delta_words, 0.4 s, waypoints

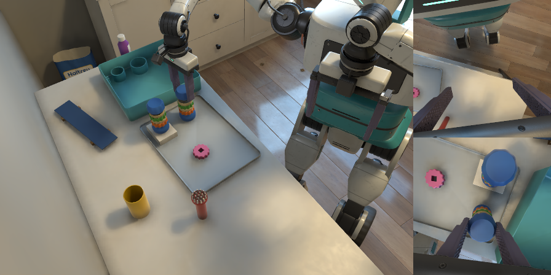R -135 823 870, 0 100 0, -71 0 70, 55. L 261 652 563, 0 100 0, 82 0 -57, 128. Base. Camera 946, -6 77 63, 100 7 0

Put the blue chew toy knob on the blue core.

R down 5 cw 5 close 10 L right 0 B500500500
